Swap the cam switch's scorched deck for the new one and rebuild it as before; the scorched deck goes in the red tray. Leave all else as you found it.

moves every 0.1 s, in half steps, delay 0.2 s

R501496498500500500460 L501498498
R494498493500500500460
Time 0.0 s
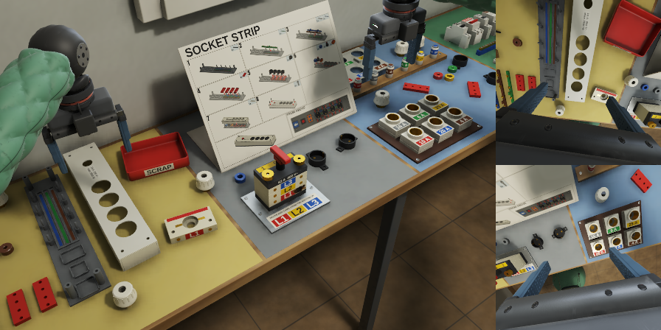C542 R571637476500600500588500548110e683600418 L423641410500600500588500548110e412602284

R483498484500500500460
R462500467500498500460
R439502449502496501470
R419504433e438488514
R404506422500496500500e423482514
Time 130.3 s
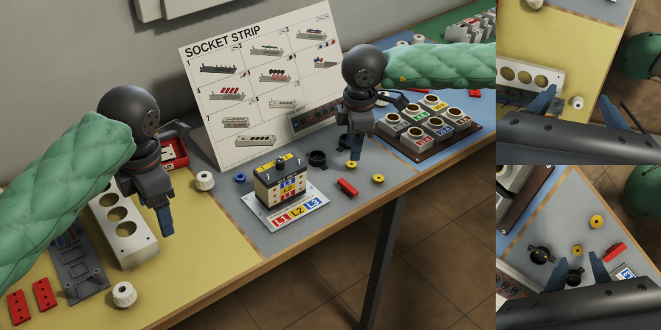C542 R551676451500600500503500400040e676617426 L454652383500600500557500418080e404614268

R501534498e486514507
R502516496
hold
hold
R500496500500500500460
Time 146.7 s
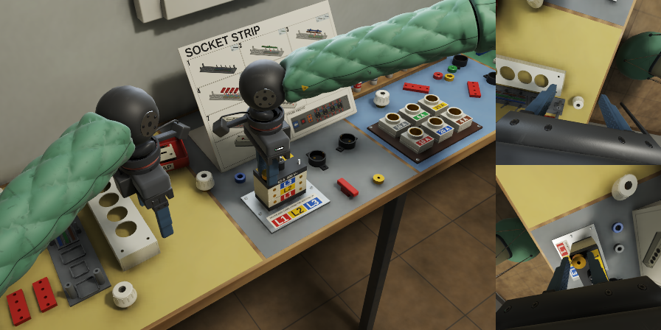C542 R503665421500600500458500591033e626577414 L454652383500600500557500418080e404614268

hold
hold
R503496499500454500500
R503496499500406500500
R503498499500386500500e499554530
R503498499500384500500
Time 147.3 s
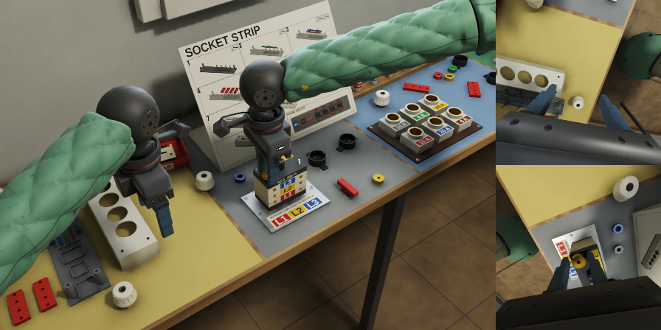C542 R503665421500600500447500585033e626579415 L454652383500600500557500418080e404614268

R503498499500384500500
R503498499500386500500e495548524
R503498499500386500500
R501496498500384500500
R503498499500386500500e492548520
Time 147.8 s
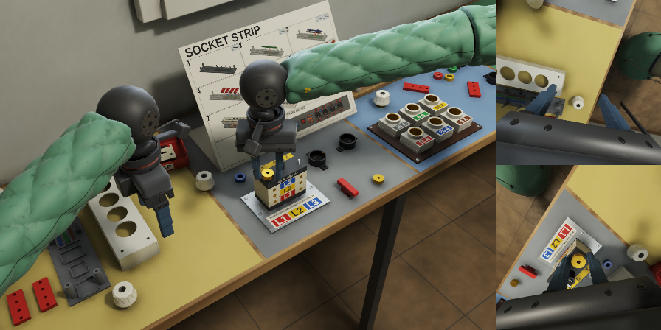C542 R503665421500600500400500496033e629590421 L454652383500600500557500418080e404614268

R503498499500384500500
R503498499500386500500e493542517
R504498500500386500500
R503496499498384499500e490540513
R503498499498386499500
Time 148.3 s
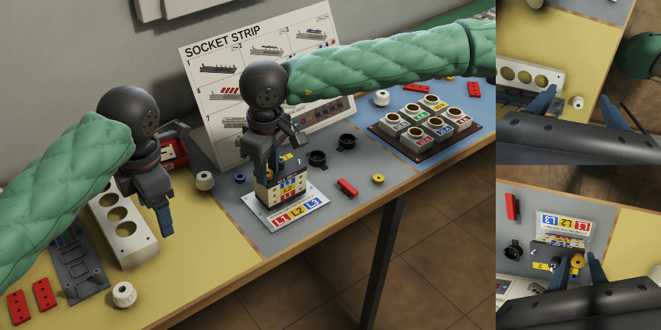C542 R503665421500600501455501411033e629600426 L454652383500600500557500418080e404614268

R501498498500386500500
R503498499500384500500e491538511
R503496499500386500500
R503496499500386500500e490532509
R503498497500386500500
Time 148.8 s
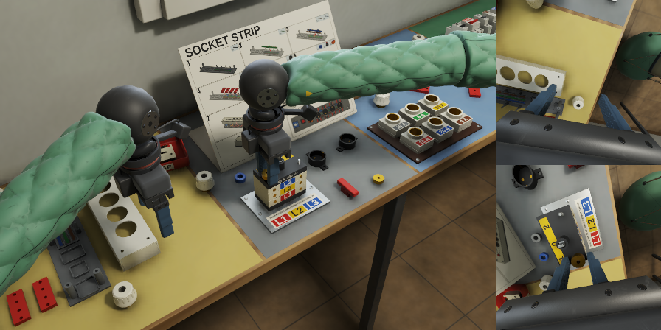C542 R503665421500600500556500417033e629609429 L454652383500600500557500418080e404614268

R503498499500384500500
R503498499500382500500e491532507
R503498499500386500500
R503496499500388500500
R503498499500384500500e489530506
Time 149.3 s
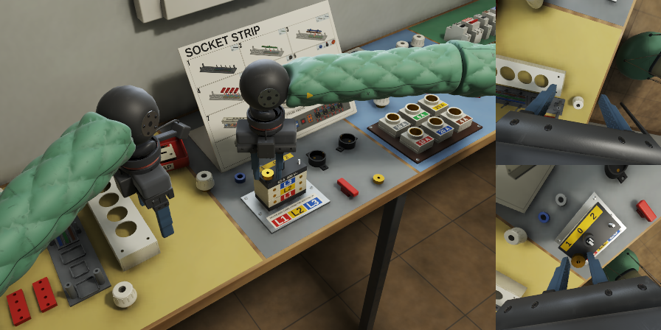C542 R503665421500600500600500508033e629616430 L454652383500600500557500418080e404614268

R503498499500384500500
R503496499500394500479
R503498499500432500500
R503498499501474498500
hold
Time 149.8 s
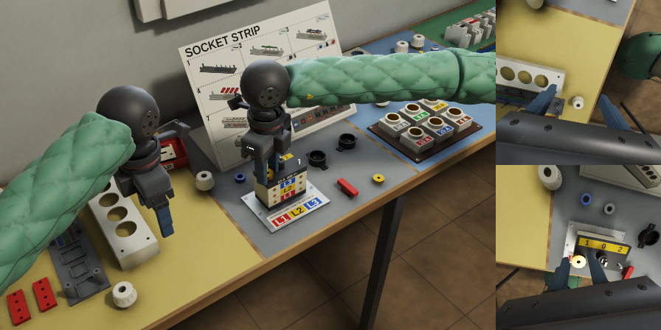C542 R503665421500600500545500590033e629622432 L454652383500600500557500418080e404614268

R503498499500500500500
hold
hold
R503498499499548502500e494492498
R503498499499594502500
R503498499500614500500
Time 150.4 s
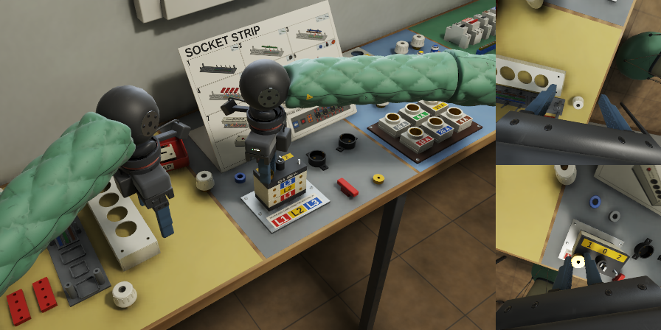C542 R503665421500600500534500594022e628622432 L454652383500600500557500418080e404614268

R503498499500614500500
R503498499500616500500e495484496
R503498499500616500500
R503498499500614500500
R503498499500616500500e493482495
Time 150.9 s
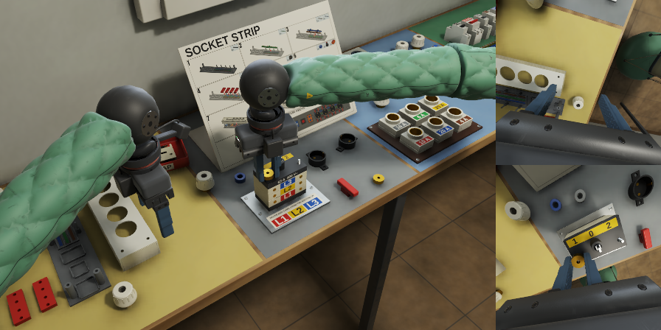C542 R503665421500600500597500525022e629617431 L454652383500600500557500418080e404614268

R503498499500614500500
R503498499502616501500
R503498499500614500500e492480493
R503498499500614500500
R503498499500616500500
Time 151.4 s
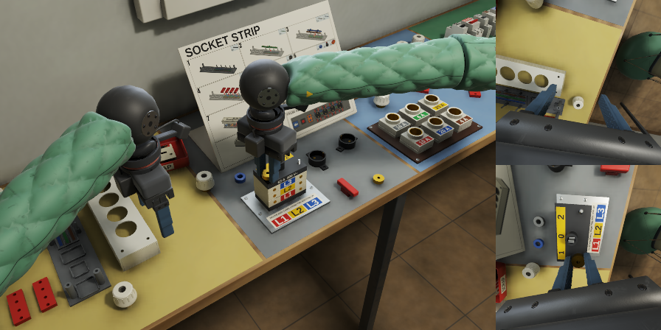C542 R503665421500600500570500428022e629610429 L454652383500600500557500418080e404614268

R503498499500614500500e490478492
R503498499500614500500
R503498497500614500500
R503498497500614500500e487474488
R503498497500614500500
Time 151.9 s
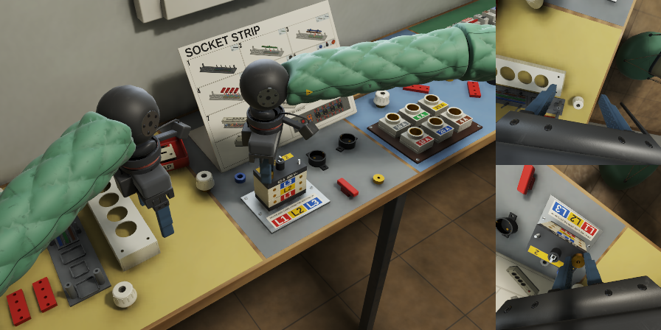C542 R503665421500600500471500404022e629602426 L454652383500600500557500418080e404614268

R503498497500614500500
R503498497500614500500
R503498497500614500500e483468484
R503498497500614500500
R503498497500614500500
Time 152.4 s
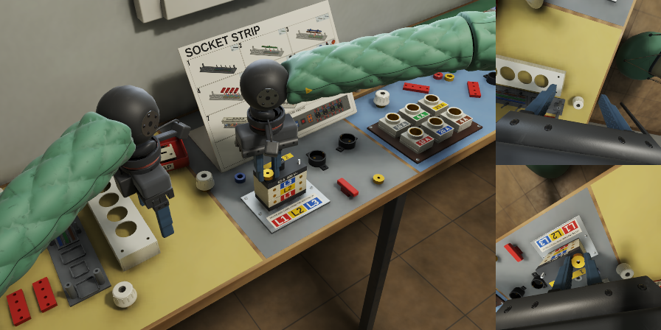C542 R503665421500600500403500477022e629593423 L454652383500600500557500418080e404614268

R503498497500614500500
R503498497500616500500e477462478
R503498497500608500511
R503498497500570500500
R503498499500526500500
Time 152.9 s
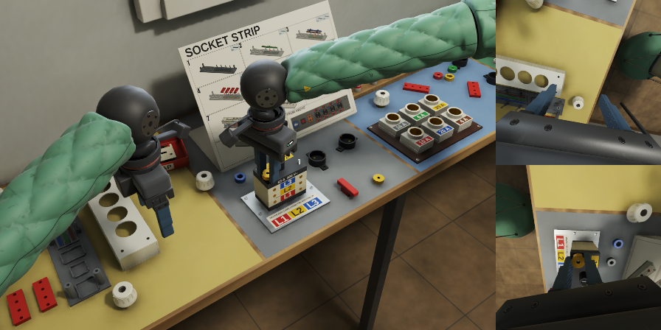C542 R503665421500600500432500573022e627582417 L454652383500600500557500418080e404614268

hold
R503496499
hold
hold
R503496499
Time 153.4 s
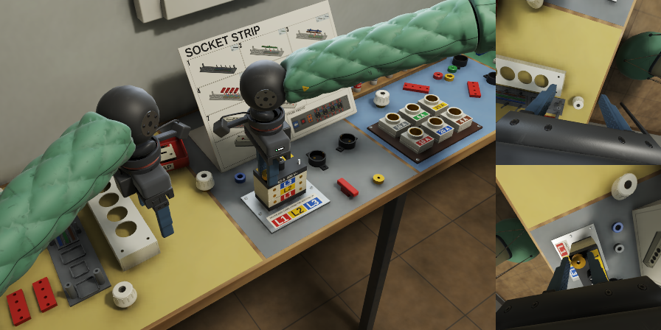C542 R503665421500600500458500591033e626578414 L454652383500600500557500418080e404614268

hold
R503496499500492500500
R503498499500452500500
R503498499500410500500
R504498502500390500500
R503498499500386500500e496552526
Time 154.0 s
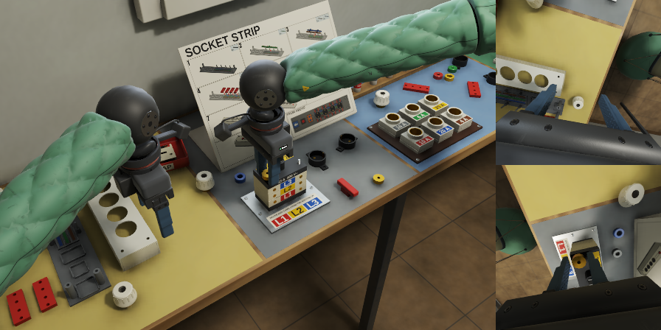C542 R503665420500600500438500578033e627580415 L454652383500600500557500418080e404614268

R503498499500384500500
R501496498500384500500
R503496499500384500500e494546521
R503498499500386500500
R503498499500386500500
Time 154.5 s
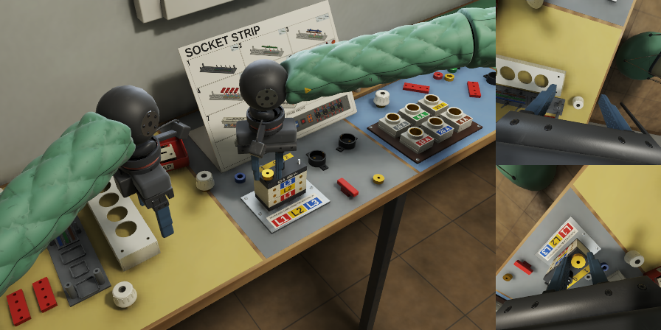C542 R503665421500600500401500484033e629591422 L454652383500600500557500418080e404614268

R503500499500384500500
R503498499500386500500e491542516
R504496500500384500500
R503496499500384500500e490540513
R503498499500384500500
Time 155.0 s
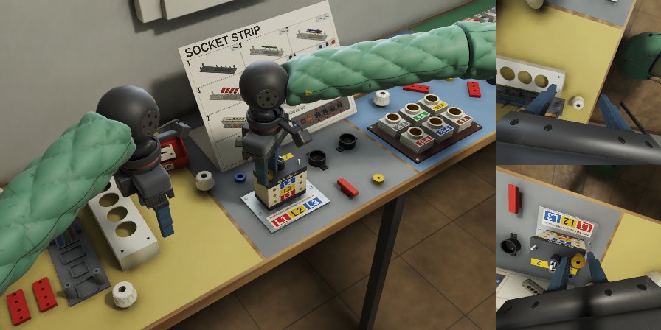C542 R503665421500600500464501407033e629601426 L454652383500600500557500418080e404614268

R501498498500386500500e489536511
R503498499500386500500
R503496499500384500500
R503498499498386499500e490534509
R503498499500386500500
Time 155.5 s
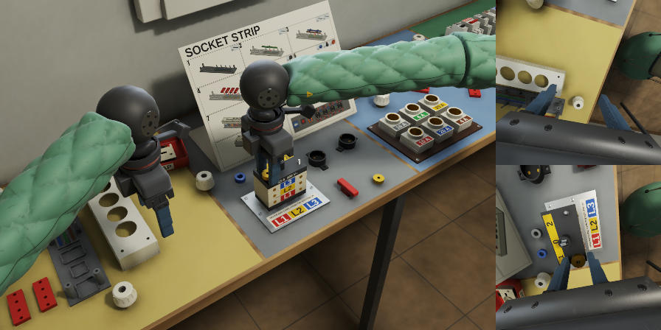C542 R503665421500600501564500423033e629609429 L454652383500600500557500418080e404614268

R503498499500384500500
R503496499500384500500e486532507
R503498499500386500500
R503496499500386500500
R503498499500386500500e487530506
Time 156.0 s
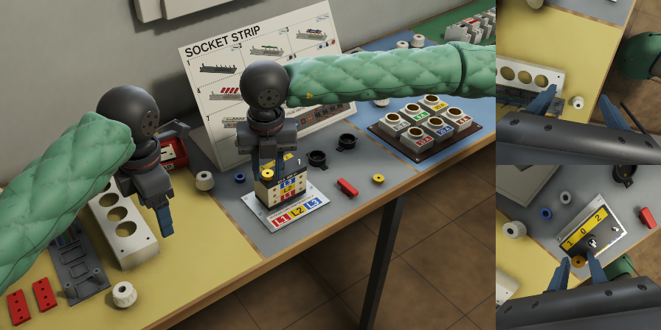C542 R503665421500600500596500529033e629617431 L454652383500600500557500418080e404614268

R503498499500384500500
R503498499500394500479
R503498499500434500500
R503498499500472500500e491506501
hold
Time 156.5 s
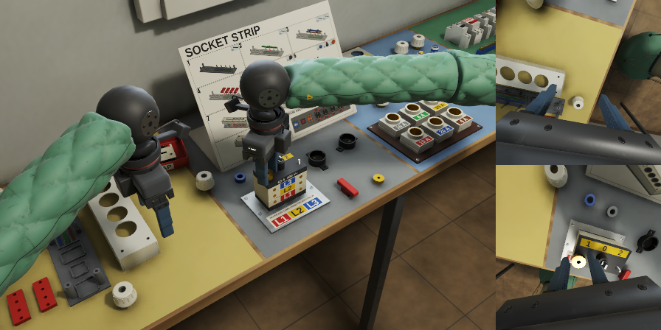C542 R503665421500600500539500592033e628622432 L454652383500600500557500418080e404614268

hold
hold
R503496499500548500500
R503496499500594500500
R503496499500614500500e495484496
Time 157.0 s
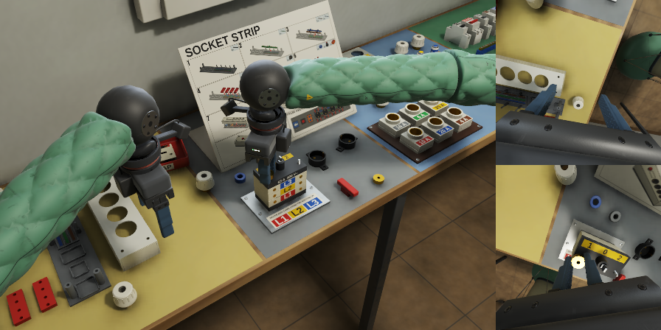C542 R503665421500600500545500589022e628622432 L454652383500600500557500418080e404614268

R503496499500614500500
R503496499500616500500
R503496499500616500500
R503496499500616500500e491480494
R503496499500614500500
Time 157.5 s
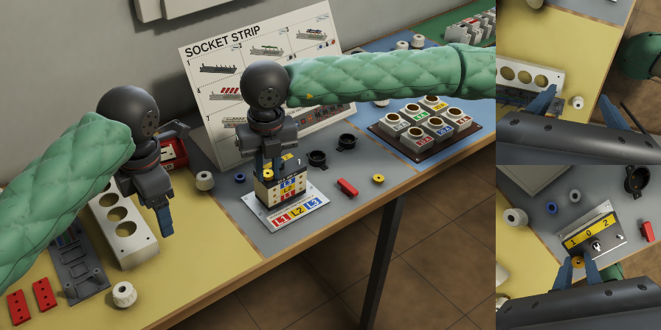C542 R503665421500600500599500515022e629617431 L454652383500600500557500418080e404614268

R503496499500616500500
R503496499500614500500e490480494
R503496499500614500500
R503496499500614500500
R503496499500614500500e489478491
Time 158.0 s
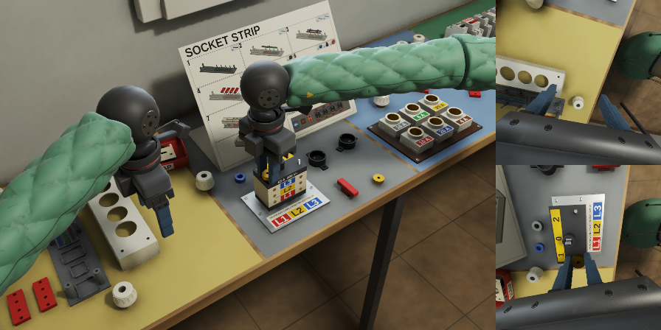C542 R503665421500600500562500421022e630610429 L454652383500600500557500418080e404614268

R503496499500616500500
R503496499500618500500
R503496499500616500500e487476490
R503496499500616500500
R503496499500616500500
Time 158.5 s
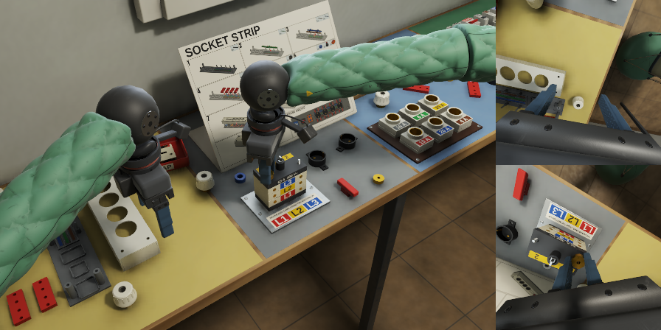C542 R503665421500600500462500407022e630603427 L454652383500600500557500418080e404614268

R503496499500616500500e486472488
R503496499500614500500
R503496499500614500500
R503496499500616500500e483468482
R503496499500616500500
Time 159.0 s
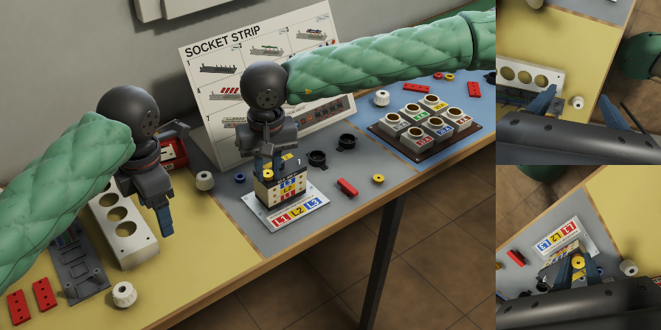C542 R503665421500600500400500498022e629592422 L454652383500600500557500418080e404614268

R503496499500616500500
R503496499500614500500
R503496499500606500511e479464478
R503496499500570500500
hold
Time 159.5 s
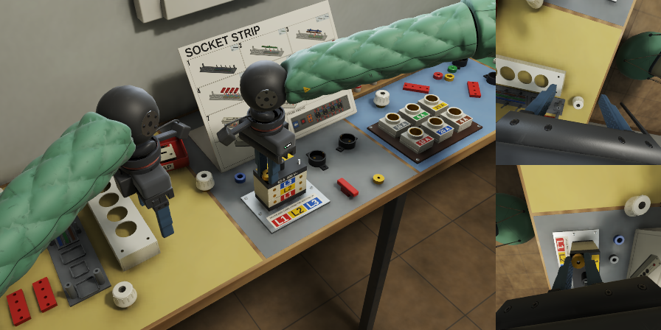C542 R503665421500600500440500580022e627583417 L454652383500600500557500418080e404614268

hold
hold
hold
hold
hold
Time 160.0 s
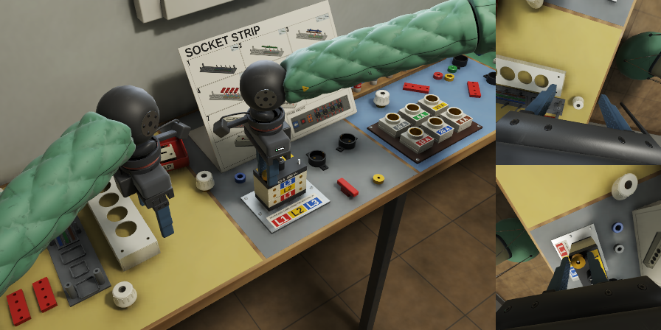C542 R503665421500600500457500590033e626579415 L454652383500600500557500418080e404614268

hold
R503496499500454500500
R503496499500406500500
R504500500500386500500
R503498499500384500500
R503498499500384500500e495550524
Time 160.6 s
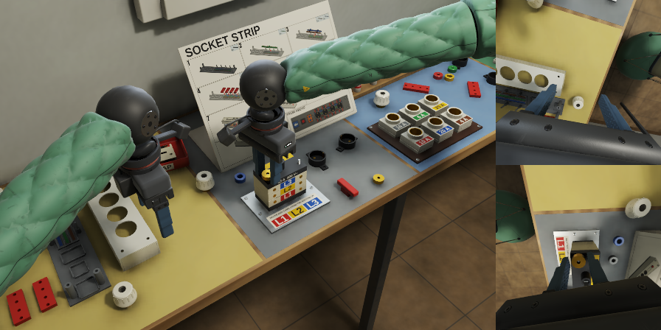C542 R503665421500600500423500564033e627583417 L454652383500600500557500418080e404614268

R503498499500384500500
R502496496500384500500
R503498499500382500500e492548520
R502498501500382500500
R504498500500382500500
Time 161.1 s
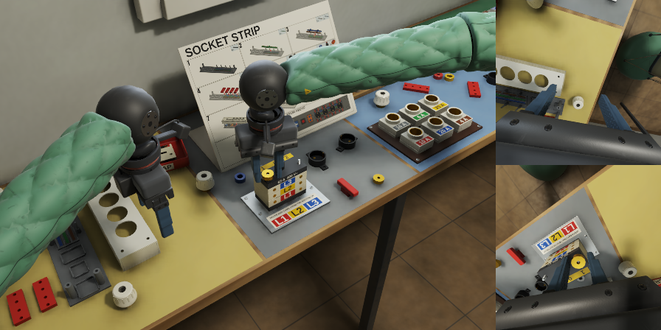C542 R503665420500600500407500463033e629594423 L454652383500600500557500418080e404614268

R503498499499382502500e493542517
R503496499499382502500
R503496499500388500500
R503498499500388500500
R501498498500388500500e485534509
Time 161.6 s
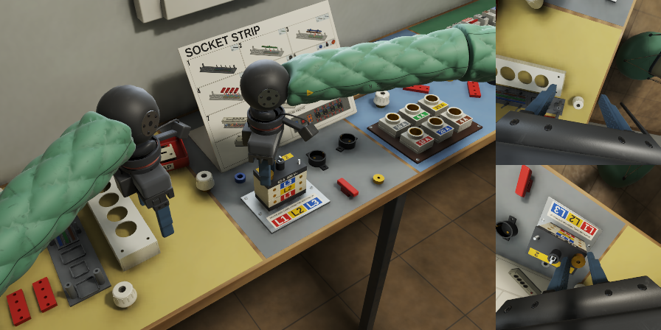C542 R503665421500600500488500401033e630603427 L454652383500600500557500418080e404614268

R503498499500388500500
R503496499500390500500
R503498499500390500500e488532508
R503498499500390500500
R503496499500388500500
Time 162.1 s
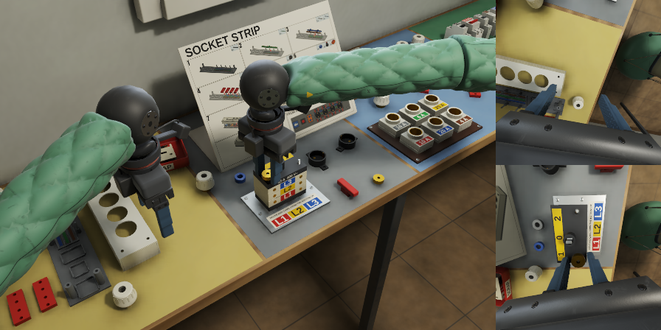C542 R503665421500600500578500437033e629611429 L454652383500600500557500418080e404614268

R503498499500390500500e489530506
R503498499500388500500
R503496499500414500479
R503498499500456500500
hold
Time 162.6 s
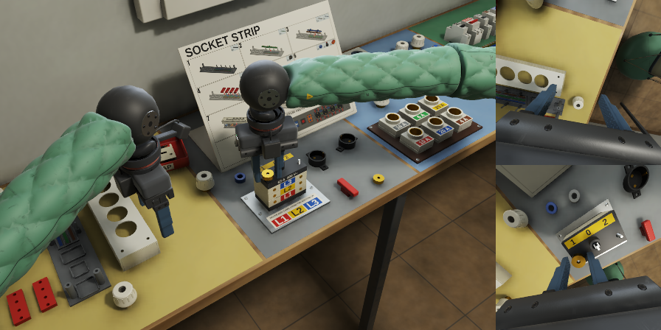C542 R503665421500600500593500538033e629618431 L454652383500600500557500418080e404614268

hold
hold
hold
R503496499
hold
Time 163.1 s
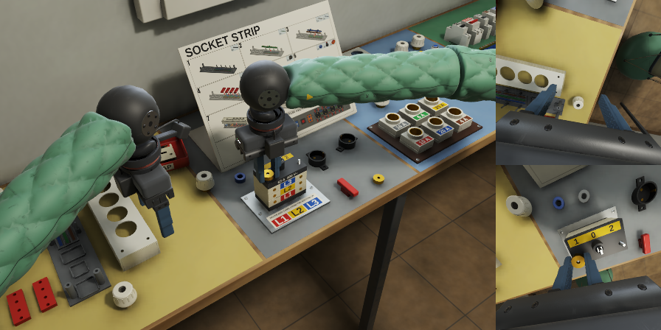C542 R503665421500600500590500543022e629619431 L454652383500600500557500418080e404614268

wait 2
R503496499500546500500
R503496499500592500500e493488497
R503496499500612500500
R503496499500612500500e493482495
R503496499500610500500
R503496499500612500500
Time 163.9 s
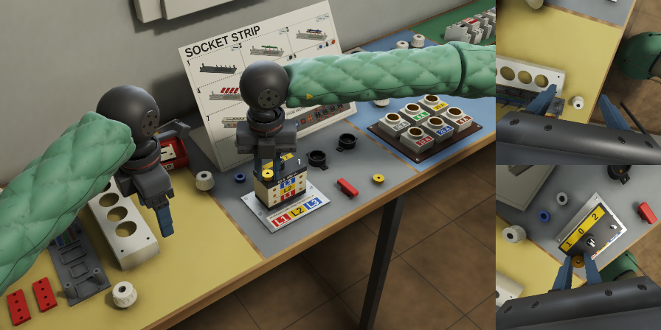C542 R503665421500600500600500491022e629616430 L454652383500600500557500418080e404614268

R503496499502612501500e490480494
R503496499502614501500
R503496499500614500500e492478493
R503496499500610500500
R503496499500612500500
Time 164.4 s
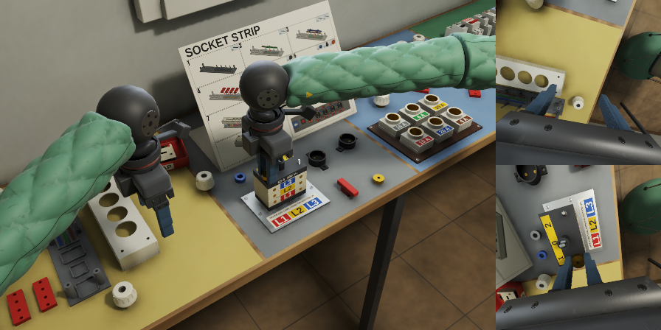C542 R503665421500600500544500410022e629609429 L454652383500600500557500418080e404614268

R503496499502612501500e491474490
R503496499502610501500
R503496497500612500500
R503496497500614500500e487474488
R503496497500618500500
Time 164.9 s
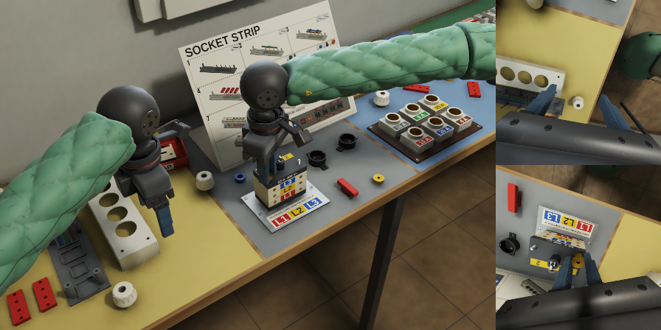C542 R503665421500600500438500421022e629600425 L454652383500600500557500418080e404614268

R503496497500616500500
R503496497500618500500e484470485
R503496497500602500500
R503496499500558500500
R503496499500522500500
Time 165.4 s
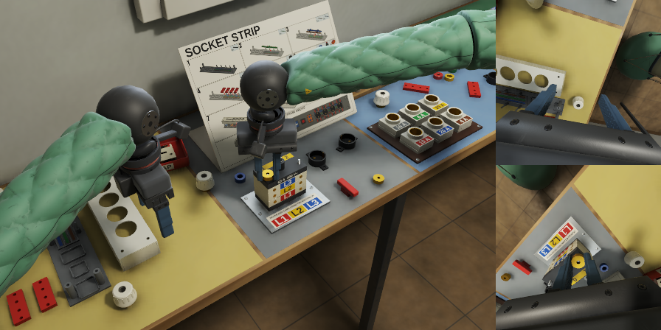C542 R503665421500600500400500505022e629592422 L454652383500600500557500418080e404614268

hold
hold
R503496499500504500511
hold
hold
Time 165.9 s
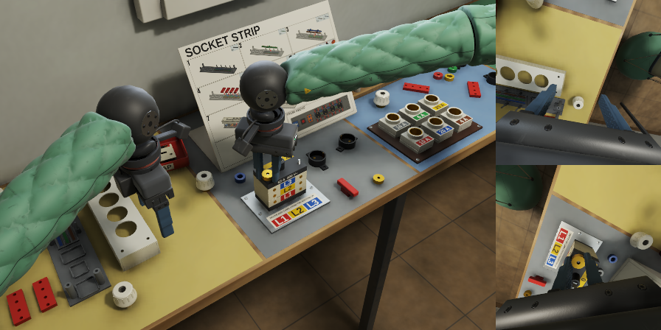C542 R503665421500600500404500529023e628589421 L454652383500600500557500418080e404614268

hold
R503494499
R503482499
R504466500
R504446500500498500500
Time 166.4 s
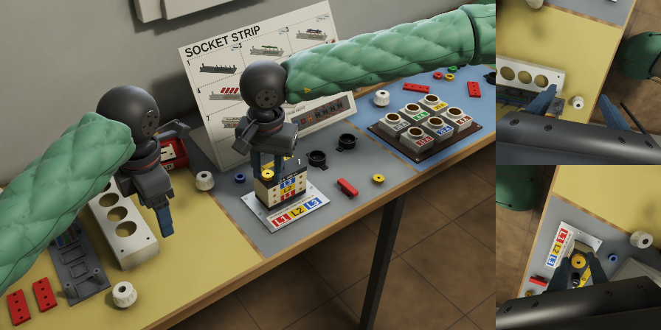C542 R503665421500600500405500530034e628589420 L454652383500600500557500418080e404614268

R512442503500492500506
R526458506500482500500
R543480511500468500500
R562496517500450500500e548526515
R581504524500436500500e568536519
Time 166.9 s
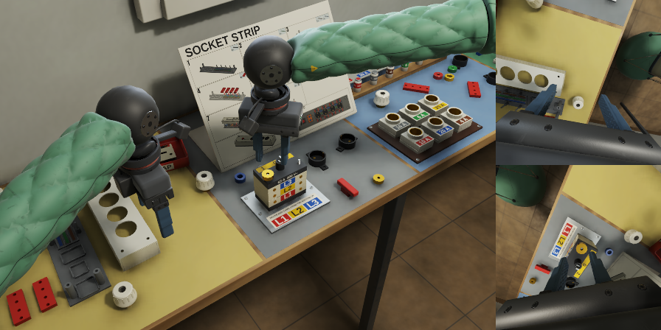C542 R508654422500600500401500517040e634586420 L454652383500600500557500418080e404614268

R599508527500422500500e587546520
R611512530500412500500e596554518
R615516531500406500500e598558514
R610522532500408500500e593560510
R608532531500410500500e593564505
